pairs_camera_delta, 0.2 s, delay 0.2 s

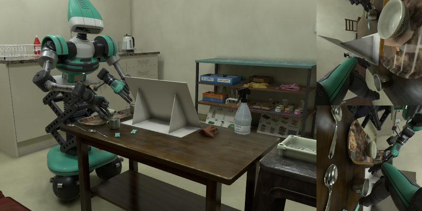R -272 53 1554, 66 72 23, -9 -22 97, 83, tips 15 -2 124, 23 96 125, 6 96 125, -10 40 66, -21 39 60. L -197 -39 1865, 61 66 45, -42 -21 88, 83, tips 15 2 125, 24 -96 125, 6 -96 125, -10 -40 66, -21 -39 60. Base. Camera 1092, 0 -98 -22

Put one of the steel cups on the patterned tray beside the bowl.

R: position x=+27 y=+29 z=+10 rotation rx=-0.5 ry=+1.6 rz=+0.4 grip=-1 thumb thumb_x=+0 thumb_y=-1 thumb_z=+0 index index_x=+0 index_y=+0 index_z=+0 middle middle_x=+0 middle_y=+0 middle_z=+0 ring ring_x=+0 ring_y=+0 ring_z=+0 little little_x=-1 little_y=+0 little_z=+0 | L: grip=+1 thumb thumb_x=+0 thumb_y=+0 thumb_z=+0 index index_x=+0 index_y=+0 index_z=+0 middle middle_x=+0 middle_y=+0 middle_z=+0 ring ring_x=+0 ring_y=-1 ring_z=+0 little little_x=+0 little_y=+0 little_z=-1 | base forward=+0 left=+0 turn_left=+0.0
